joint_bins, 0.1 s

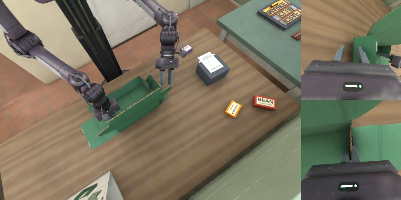R joints -1 8 -24 83 4 -64 23, 471 -129 17, 30 -2 -95, -3 -100 1, 5. L joints -12 7 11 92 -49 -33 47, 473 181 83, 55 -44 -71, -2 -85 52, 40. Torso joints 900. Base. Camera 786 -39 732, -39 15 -91, 54 84 -9

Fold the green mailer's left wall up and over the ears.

128 128 128 128 128 128 128 9 125 123 123 130 138 130 122 92 128 128 128 128
